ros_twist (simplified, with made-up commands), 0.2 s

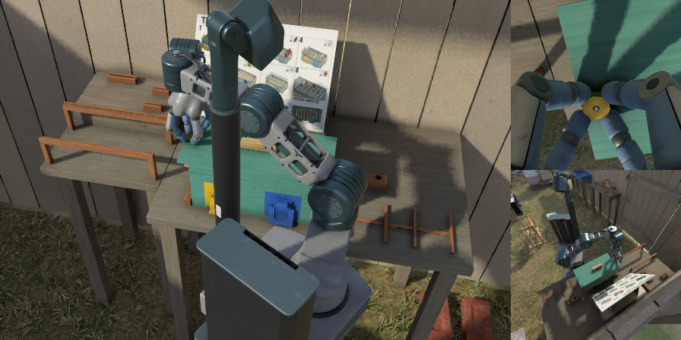R 178 524 192, 0 0 -100, -42 -91 0, 23, tips 0 -20 156, 21 0 156, 0 21 157, -21 0 156. Base. Camera -606 -364 1223, 54 46 -70, 66 -75 2

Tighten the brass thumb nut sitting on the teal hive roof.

twist: {linear: {x: 0.000, y: 0.000, z: 0.000}, angular: {x: 0.00, y: 0.00, z: 0.00}}
gripper: {position: 0.029}
thumb: {thumb_x: 0.000, thumb_y: -0.028, thumb_z: 0.002}
index: {index_x: 0.020, index_y: 0.000, index_z: 0.003}
middle: {middle_x: 0.000, middle_y: 0.020, middle_z: 0.002}
ring: {ring_x: -0.029, ring_y: 0.000, ring_z: 0.003}
cmd_vel: {linear: {x: 0.000, y: 0.000}, angular: {z: 0.00}}
